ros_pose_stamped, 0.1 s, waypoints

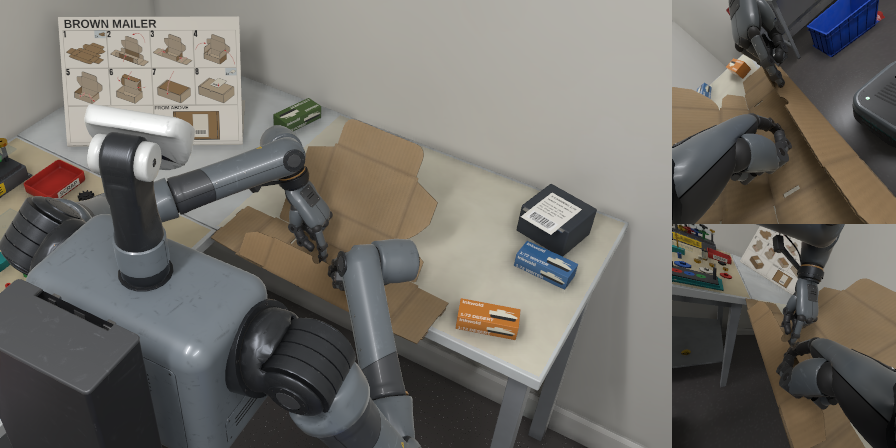R 483 -69 855, -13 15 -98, 75 66 1, 0, tips 35 77 94, 30 111 121, 6 40 64, -13 37 59. L 599 97 827, 1 22 -97, 5 97 22, 0, tips 36 -78 95, 30 -110 121, 6 -40 65, -13 -38 60. Base. Camera -505 -554 2035, 66 34 -67, 48 -88 2
right_pose: {position: {x: 0.4830, y: -0.0690, z: 0.8549}, orientation: {x: -0.408, y: -0.908, z: -0.044, w: 0.089}}
right_gripper: {position: 0.0000}
right_thumb: {thumb_x: 0.0352, thumb_y: 0.0773, thumb_z: 0.0942}
right_index: {index_x: 0.0296, index_y: 0.1108, index_z: 0.1205}
right_middle: {middle_x: 0.0056, middle_y: 0.0404, middle_z: 0.0644}
right_ring: {ring_x: -0.0130, ring_y: 0.0374, ring_z: 0.0592}
left_pose: {position: {x: 0.5993, y: 0.0966, z: 0.8272}, orientation: {x: 0.024, y: 0.993, z: 0.113, w: 0.004}}
left_gripper: {position: 0.0000}
left_thumb: {thumb_x: 0.0357, thumb_y: -0.0776, thumb_z: 0.0946}
left_index: {index_x: 0.0295, index_y: -0.1099, index_z: 0.1206}
left_middle: {middle_x: 0.0056, middle_y: -0.0398, middle_z: 0.0649}
left_ring: {ring_x: -0.0130, ring_y: -0.0379, ring_z: 0.0597}
base: {forward: 0.0000, left: 0.0000, turn_left: 0.000}

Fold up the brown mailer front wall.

right_pose: {position: {x: 0.4401, y: -0.0564, z: 0.8599}, orientation: {x: -0.509, y: -0.845, z: -0.086, w: 0.144}}
right_thumb: {thumb_x: 0.0355, thumb_y: 0.0769, thumb_z: 0.0940}
right_index: {index_x: 0.0304, index_y: 0.1135, index_z: 0.1193}
right_middle: {middle_x: 0.0056, middle_y: 0.0404, middle_z: 0.0643}
right_ring: {ring_x: -0.0128, ring_y: 0.0366, ring_z: 0.0601}
left_pose: {position: {x: 0.5996, y: 0.0987, z: 0.8141}, orientation: {x: 0.020, y: 0.990, z: 0.138, w: 0.003}}
left_thumb: {thumb_x: 0.0357, thumb_y: -0.0775, thumb_z: 0.0945}
left_index: {index_x: 0.0296, index_y: -0.1097, index_z: 0.1204}
left_middle: {middle_x: 0.0056, middle_y: -0.0398, middle_z: 0.0648}
left_ring: {ring_x: -0.0127, ring_y: -0.0370, ring_z: 0.0601}
